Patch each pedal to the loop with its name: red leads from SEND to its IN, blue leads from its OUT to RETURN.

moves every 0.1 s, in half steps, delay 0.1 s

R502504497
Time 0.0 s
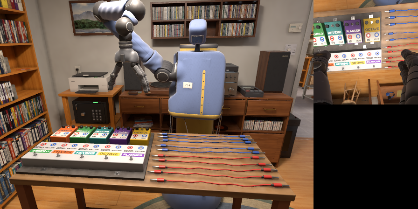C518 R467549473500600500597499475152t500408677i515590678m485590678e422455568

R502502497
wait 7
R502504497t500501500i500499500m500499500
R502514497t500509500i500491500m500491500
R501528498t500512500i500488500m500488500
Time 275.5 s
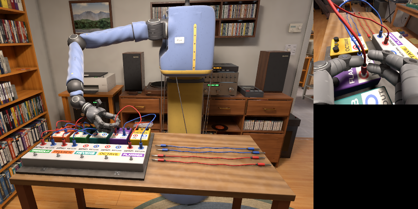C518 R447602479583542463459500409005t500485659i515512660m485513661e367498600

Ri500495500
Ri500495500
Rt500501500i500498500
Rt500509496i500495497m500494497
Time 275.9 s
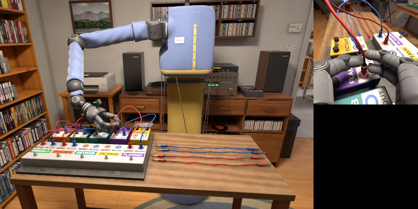C518 R447602479583542463459500409005t500483659i515507660m485514660e367498600

Rt500516491i500490493m500488494
Rt500518489i500487491m500485492
hold
R503504499t500517489i500488492m500483491
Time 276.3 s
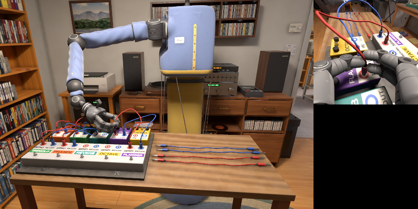C518 R447602479583542463459500409000t500488657i515503658m485513659e367498600

R503506499i500488492
R503508499t500517489m500482491
R503514502502500501500
R505520503
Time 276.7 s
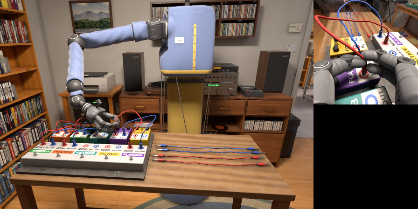C518 R447602479583542463459500409000t500489657i515501657m485513659e367498600

R507526504
R507532504i500489493
R506532501
R506530501
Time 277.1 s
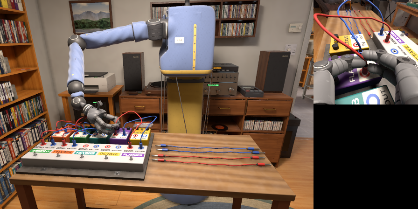C518 R447605479583542463460499409000t500489657i515501657m485514660e367499600

R506530501
R504530500
hold
hold
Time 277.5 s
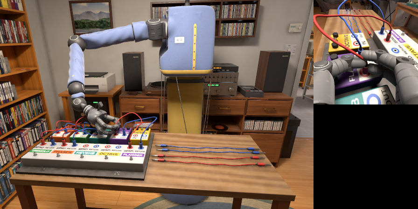C518 R447607479582543463460498409000t500490656i515499656m485515659e367500599

hold
R504520500t500514492i500494496m500483493
R504514500t500504497i500505500m500492496
R504508500t500492502i500518504m500503500
R502504501t500487504i500522505m500506501
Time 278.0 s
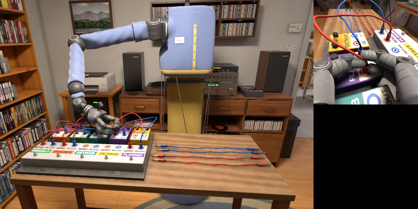C518 R447606479582543463459499409000t500489656i515500656m485515659e367500599

R491496506t500487504i500522505m500507502
R479484508t500493501i500512501m500506501
R472466511495498501500t500498500i500503500m500502500
R473450510489494507500
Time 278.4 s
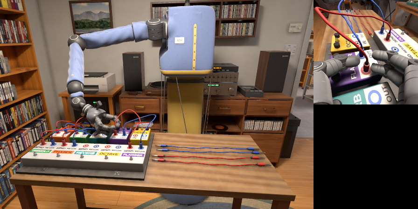C518 R446605480583543463459500409022t500477659i515521660m485521660e367499602

R481426505482488515500i500498500m500499500
R491408499475484522500e488448551
R496390500470480526500e490442559
R496382500467478527500
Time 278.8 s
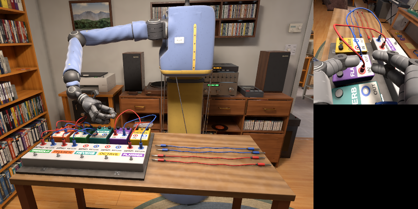C518 R441589483581546463467484407023t500476659i515522660m485522660e365491610

R500384500467476527500
R508394498469474528500
R534422495472474527500
R561452488473474526500
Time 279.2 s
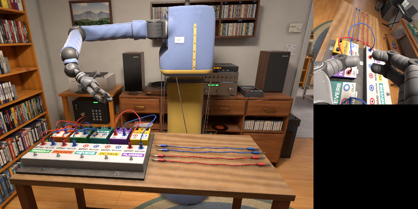C518 R440565483576554464489456411023t500476659i515522660m485522660e363483617

R596482483470472526500
R621504482469470528500
R638514481468466530500e507494441
R645516480467466531500e514490431
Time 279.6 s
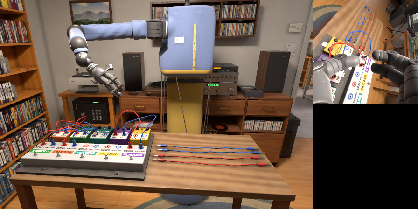C518 R459559481571561466517438423023t500476659i515522660m485522660e364482608

R646514478465464530500
R644516482468464530500
R642518481471464529500e532498398
R644518482471462529500e541492389
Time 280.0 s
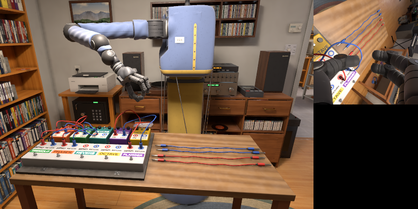C518 R489562476565569468550430448023t500476659i515522660m485522660e369481584

R642520481471462529500e551512388
R640520482474462528500e558544392
R632522482475462527500e565544397
R625524482477464526500e571524398
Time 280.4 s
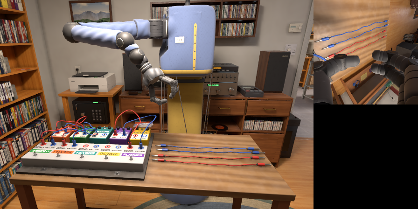C518 R519565473558576471575436481023t500476659i515522660m485522660e383485553

R621522485478464524500e580526403
R623522486479464523500e586526407
R620522484481464524500e590508409
R620522484481462524500e600492411
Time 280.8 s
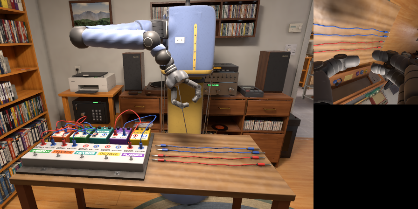C518 R545570469551582473586451513023t500476659i515522660m485522660e404491527

R620522484482462522500e603514422
R621522485484462523500e608516425
R619524485485462521500
R620522484485462521500
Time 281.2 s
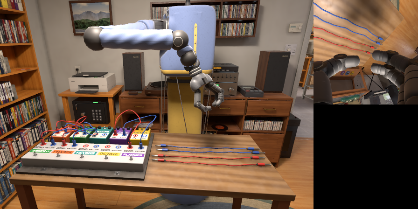C518 R571574466544587476585469543023t500476659i515522660m485522660e431493506

R621524485485460521500e625494444
R624528484484458523500e634512452
R617544484486454524500e630514462
R607564485486450524500e628502470
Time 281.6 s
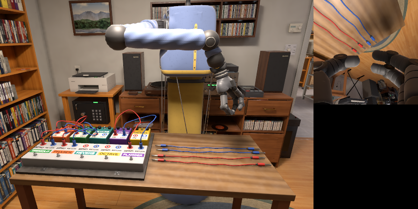C518 R596579462536591479571488570023t500476659i515522660m485522660e462494491

R577584488487452522500
R551596493489454522500
R526602495491460518500
R515600495493464515500
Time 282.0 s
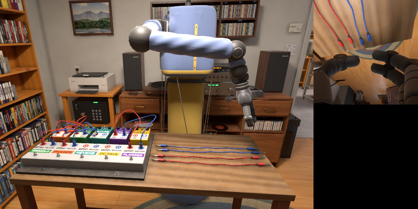C518 R614596460527595482541505591023t500476659i515522660m485522660e488496486

R509594496494468513500
R509582496494472513500e525514501
R507562497495480509500e516506500
R505542499497486505500
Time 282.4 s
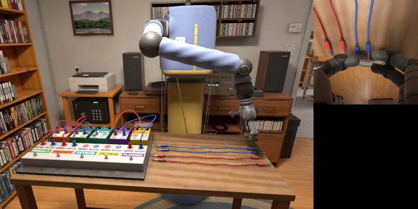C518 R616615460521597484517512598023t500476659i515522660m485522660e499502486

R501522498
hold
hold
hold
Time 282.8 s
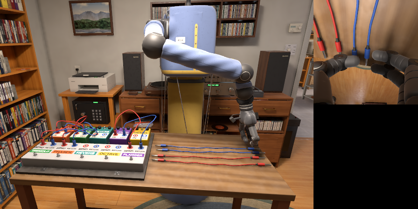C518 R617620460520597484510514599023t500476659i515522660m485522660e501503486

R502516497507500497500
R503526495510502495500
R501534494513502494500
R503532499514502492500
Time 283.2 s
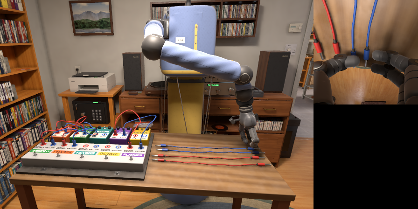C518 R617622460522597488511510599023t500476659i515522660m485522660e500506487

R504524509
R504512516
R504512516501500498500
R503516511
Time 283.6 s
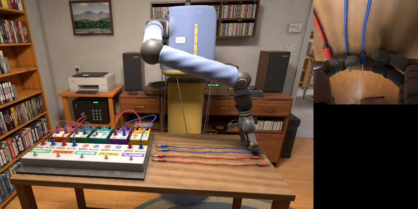C518 R617626462525597493512504599023t500476659i515522660m485522660e498510488

R502514504
hold
Rt500501500
hold
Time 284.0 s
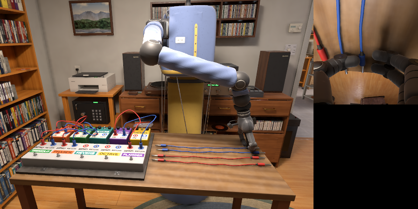C518 R617627464526596493512504599023t500477659i515522660m485522660e497511488

hold
hold
Rt500504500i500496500m500496500
Rt500505500i500495500m500495500
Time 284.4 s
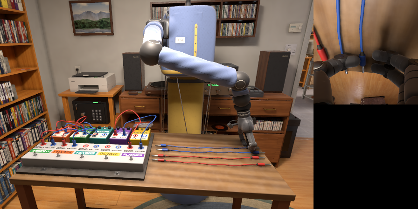C518 R617627464526596493512504599022t500477659i515522660m485522660e497511488

Rm500495500
Rt500503500i500495500m500495500
Rt500503500i500495500m500495500
Rt500503500i500495500m500495500
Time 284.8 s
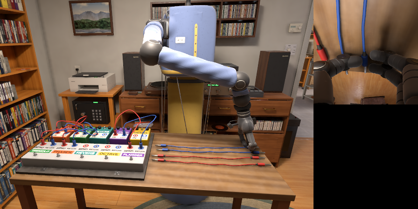C518 R617628464526596493512504599012t500482658i515516660m485516660e497512488

Rt500498501i500496501m500495500
Rt500497500i500496500m500500499
Rt500503498i500499499m500498498
Rt500510495i500496497m500494496
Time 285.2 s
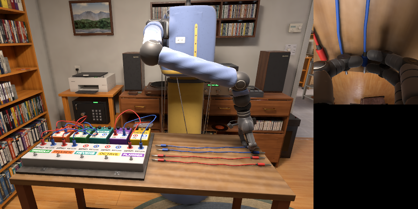C518 R617628464526596494512503599007t500482659i515511660m485512660e498512488

Rt500515492i500493495m500490494
Rt500515492i500491495m500488494
Ri500490495
Rt500515491m500487493
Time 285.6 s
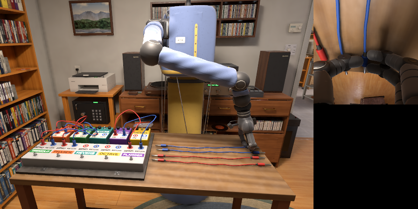C518 R618628464526596494512503599006t500484658i515512659m485513660e498512488

Ri500489494
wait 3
R501504498
R501492498500502500500
R499474497500504500500
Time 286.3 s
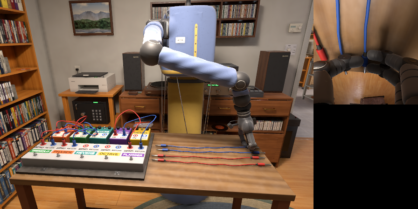C518 R617628464526596494512503599006t500484658i515512660m485513660e497512488

R492454498504514498500
R484438500507526492500
R471416499509538489500e417472501
R458396500513548487500e399462504
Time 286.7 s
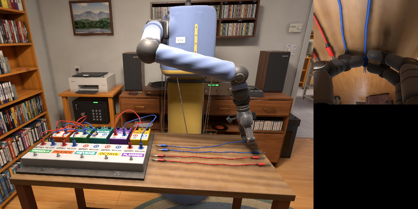C518 R616618464528596493523501597006t500484659i515512660m485513660e492508488

R446382500518558483500
R438384502521566480500
R427386500528576477500
R420396501533580473500
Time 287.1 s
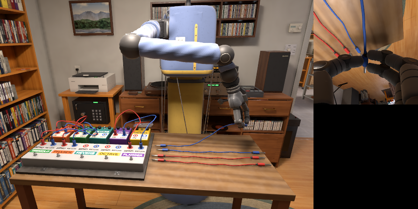C518 R604593465536593490559486579006t500484659i515512660m485513660e471503490

R412406503536584471500e349504556
R408416505542586469500e349512568
R404424505546586467500e348522581
R397434503549586464500e347526595
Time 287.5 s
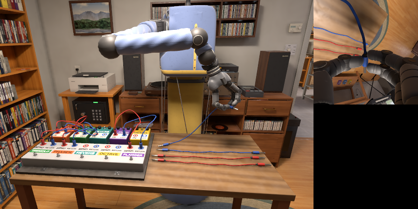C518 R586571466548586486586455524006t500484659i515512660m485513660e443504501

R393446503555584463500e349528607
R390454504558582462500e354526618
R389462505559578463500
R389468505559572463500
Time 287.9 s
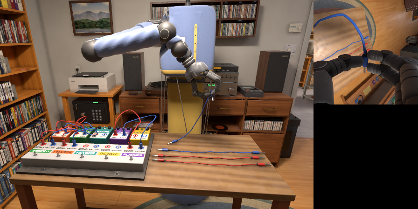C518 R563557468561577482563439453005t500484658i515512660m485513660e415509520

R390472504558566462500t500512493i500487493m500494499
R390474504557560464500i500489495
R393476503555554468500t500510495m500496500e401496637
R397476503550546472500i500488494m500495498
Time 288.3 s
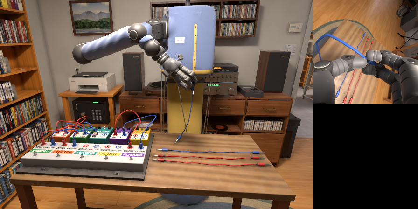C518 R539549470571567479513459410000t500491656i515509659m485502655e394514545

R401474501543538475500t500511494i500487494m500495498
R407474502537530478500
R415470502529522483500m500494498
R419472502519516488500t500510494m500495499
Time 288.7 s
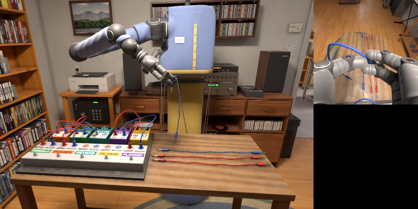C518 R520543472577560478482487402000t500491656i515509660m485502656e381512565

R432472501509508494500t500511493m500494498e458462582
R446474500504502498500t500509495i500489494m500497499e465458565
R467474496i500489495e474468550
R484476495
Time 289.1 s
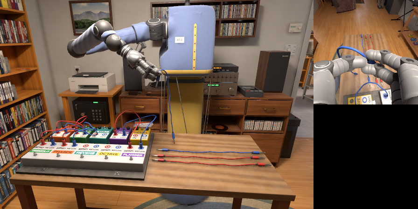C518 R502535474579557477472500404000t500491657i515509661m485501657e375506577

R509478496
R531480495i500489494
R553480497t500508495i500490494m500497499
R571484499t500506497i500492496m500499500
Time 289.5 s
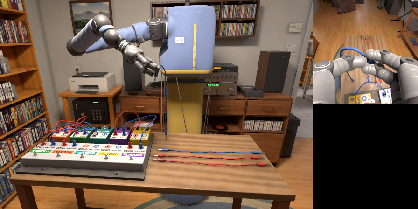C518 R502530473579557477472500404000t500491658i515509661m485501657e375504575

R584490500
R595496501
R607504501e525514459
R615512499e533516450
